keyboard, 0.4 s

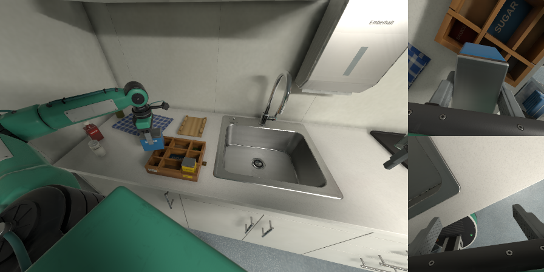R 611 341 214, 0 100 0, 87 0 -49, 110. L -241 424 457, -1 100 1, 18 1 -98, 58. Base. Camera 558, 0 68 74, 100 0 0

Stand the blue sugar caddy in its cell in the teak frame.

L> d82 r6 s23 e17 x10
